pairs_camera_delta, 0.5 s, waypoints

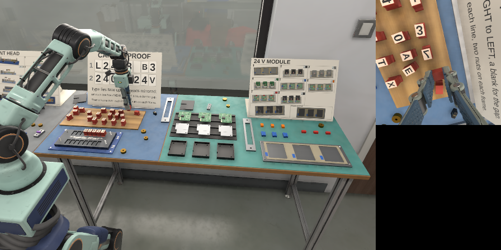R -312 -108 1329, 2 80 60, 10 -60 80, 20. Base. Camera 746, -2 -81 -59

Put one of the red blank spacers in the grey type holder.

position x=-46 y=+8 z=-47 rotation rx=-2.4 ry=+1.9 rz=-2.5 grip=-9 | base forward=+0 left=+0 turn_left=+0.0
